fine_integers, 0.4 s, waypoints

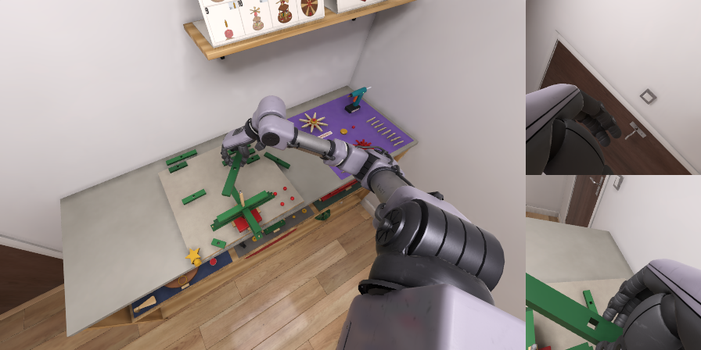R 478 -370 326, -4 16 -99, 95 30 1, 21, tips 15 28 124, 22 63 125, 5 63 126, -12 43 56, -28 41 51. L 479 296 346, 69 8 -72, -73 12 -68, 42, tips 15 -18 124, 23 -76 125, 5 -75 125, -13 -76 122, -34 -76 109. Base. Head -60 58. Camera 195 -60 895, 27 -46 -84, -87 -50 0
47759,-36990,32589,-17758,-24318,-1563,2065,1455,2779,12412,2193,6349,12498,500,6339,12584,-1179,4293,5554,-2784,4059,5079,47941,29599,34573,-16571,18187,-5742,4233,1524,-1815,12417,2307,-7561,12524,500,-7534,12508,-1339,-7626,12177,-3424,-7648,10945,0,0,0,-10511,10059

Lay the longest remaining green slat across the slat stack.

47632,-37095,32568,-17765,-24306,-1552,547,1660,4830,11799,2093,5340,12184,500,5223,12149,-1168,4297,5547,-2765,4069,5081,47777,29500,34446,-16584,18193,-5738,4225,1531,-1801,12418,2295,-7525,12520,500,-7477,12530,-1373,-7605,12175,-3441,-7628,10946,-4158,-4994,1199,-10509,10060
